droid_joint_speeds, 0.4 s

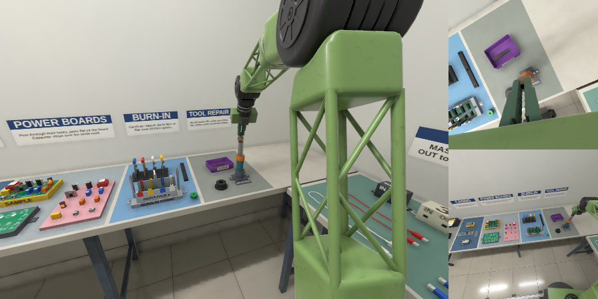R joints 3 15 94 0 48 0, 822 -39 993, 38 -2 -93, -5 -100 0, 7. Torso joints 288. Base. Head -10 22. Camera 32 179 1248, 91 -16 -37, -17 -99 0

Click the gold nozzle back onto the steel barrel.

[0.01, 0.00, 0.01, 0.00, -0.01, -0.01, 1.00, 0.000, 0.000, 0.000, 0.000, 0.00, 0.00]
